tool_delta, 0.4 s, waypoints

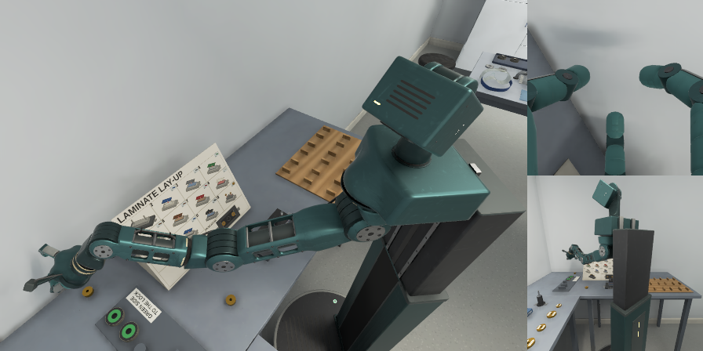R -550 714 378, -80 47 37, 15 -45 88, 51, tips 0 -34 153, 29 17 153, -29 17 153. Base. Camera 934, -1 72 69, 100 1 0

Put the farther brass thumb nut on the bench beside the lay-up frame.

R427457545500500500499t500500500i501500500m500500500 B500500500
